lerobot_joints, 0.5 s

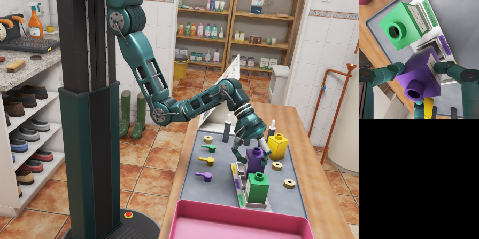R joints -7 24 105 -15 -79 -144, 599 56 130, 28 18 -94, -87 46 -17, 58, tips 0 -37 152, 32 18 152, -33 19 152. Torso joints 708. Base. Camera 885 -862 692, -49 76 -44, 82 57 7
{"j1.pos": -6.9, "j2.pos": 24.3, "j3.pos": 105.3, "j4.pos": -14.8, "j5.pos": -79.4, "j6.pos": -144.3, "grip.pos": 39, "thumb_x.pos": 0.0, "thumb_y.pos": -37.2, "thumb_z.pos": 151.6, "index_x.pos": 31.6, "index_y.pos": 18.2, "index_z.pos": 151.6, "middle_x.pos": -32.6, "middle_y.pos": 18.8, "middle_z.pos": 151.9, "t1.pos": 708.5, "forward.pos": 0.0, "left.pos": 0.0, "turn_left.pos": 0.0}

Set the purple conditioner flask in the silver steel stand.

{"j1.pos": -6.8, "j2.pos": 22.9, "j3.pos": 104.5, "j4.pos": -14.8, "j5.pos": -77.5, "j6.pos": -143.8, "grip.pos": 29, "thumb_x.pos": 0.0, "thumb_y.pos": -5.4, "thumb_z.pos": 138.4, "index_x.pos": -5.1, "index_y.pos": -2.8, "index_z.pos": 130.9, "middle_x.pos": 5.4, "middle_y.pos": -4.7, "middle_z.pos": 129.9, "t1.pos": 708.5, "forward.pos": 0.0, "left.pos": 0.0, "turn_left.pos": 0.0}
